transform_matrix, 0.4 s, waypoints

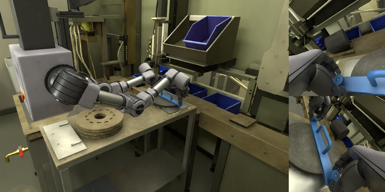R 735 -130 57, 14 -2 -99, 74 67 9, 26, tips 15 26 124, 22 66 126, 5 67 125, -11 40 64, -27 38 57. L 737 125 58, 13 -2 -99, -86 -51 -11, 28, tips 15 -25 124, 22 -68 125, 5 -67 125, -11 -40 64, -27 -37 58. Base. Camera -131 -846 578, 57 72 -41, 79 -61 2
right matrix: -0.659 0.739 0.139 0.735 0.745 0.667 -0.016 -0.130 -0.104 0.094 -0.990 0.057; gripper: 0.026; thumb: 0.015 0.026 0.124; index: 0.022 0.066 0.126; middle: 0.005 0.067 0.125; ring: -0.011 0.040 0.064; little: -0.027 0.038 0.057
left matrix: 0.499 -0.856 0.133 0.737 -0.863 -0.506 -0.016 0.125 0.081 -0.107 -0.991 0.058; gripper: 0.028; thumb: 0.015 -0.025 0.124; index: 0.022 -0.068 0.125; middle: 0.005 -0.067 0.125; ring: -0.011 -0.040 0.064; little: -0.027 -0.037 0.058
base: 0.000 0.000 0.000

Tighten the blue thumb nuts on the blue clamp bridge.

right matrix: -0.549 0.824 0.140 0.736 0.832 0.555 -0.001 -0.130 -0.079 0.116 -0.990 0.059; gripper: 0.008; thumb: 0.016 0.041 0.120; index: 0.021 0.057 0.123; middle: 0.005 0.060 0.122; little: -0.027 0.038 0.056
left matrix: 0.378 -0.916 0.135 0.738 -0.924 -0.382 -0.002 0.125 0.054 -0.124 -0.991 0.059; gripper: 0.009; thumb: 0.016 -0.038 0.121; index: 0.022 -0.064 0.124; middle: 0.005 -0.061 0.123; ring: -0.011 -0.040 0.062; little: -0.027 -0.037 0.056
